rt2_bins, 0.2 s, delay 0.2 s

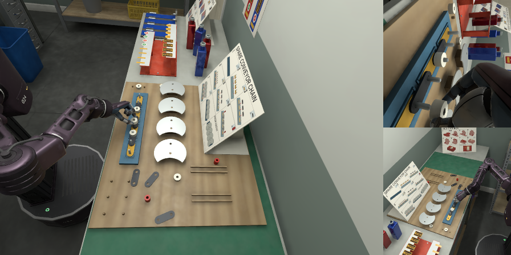R 495 -169 896, 58 -34 -74, 51 86 0, 11, tips 13 23 105, 12 57 106, 5 37 55, -8 34 49, -18 33 44. Base. Camera 500 -714 1527, 27 56 -78, 95 -31 11

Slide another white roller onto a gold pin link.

0 128 128 122 128 128 128 255 128 128 128 128 128 128 128 128 128 128 128 128 128 128 128 128 128 128
